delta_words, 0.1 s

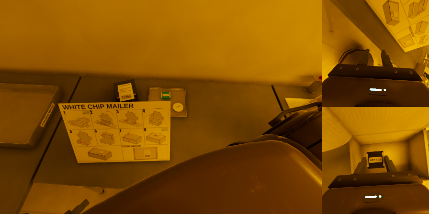R 477 651 157, 12 85 51, 98 -1 -21, 53. L -282 660 14, 25 74 62, 72 -57 39, 35. Base. Camera 748, 0 83 55, 100 0 0

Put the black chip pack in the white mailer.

R right 6 down 46 away 29 tipaway 0 close 3 L right 0 tipaway 0 B500500500
